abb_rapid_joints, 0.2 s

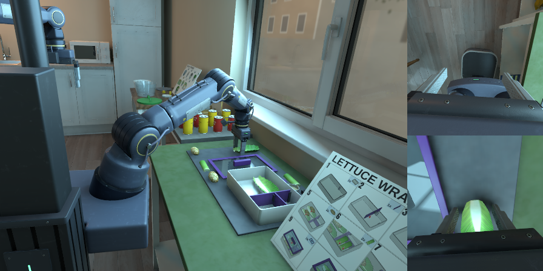R joints 54 52 14 50 -27 66 -136, 438 -656 23, 0 0 -100, 99 13 0, 66. L joints -37 13 -2 91 -16 88 37, 368 82 344, 0 0 -100, 0 -100 0, 110. Torso joints 481. Base. Camera -677 -254 530, 92 -18 -35, -18 -98 5
T_ROB_R: MoveAbsJ [54.3,51.7,13.8,50.2,-27.1,65.8,-136.1], vmax, fine, tool0;
T_ROB_R: g_MoveTo 66.1;
T_ROB_L: MoveAbsJ [-36.8,12.5,-1.6,91.3,-15.9,88.1,37.5], vmax, fine, tool0;
T_ROB_L: g_MoveTo 110.0;
Set_torso [481.4];
Set_base [0.0,0.0,0.0];

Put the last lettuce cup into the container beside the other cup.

T_ROB_R: MoveAbsJ [54.3,51.6,13.8,50.3,-27.1,65.8,-136.2], vmax, fine, tool0;
T_ROB_R: g_MoveTo 63.1;
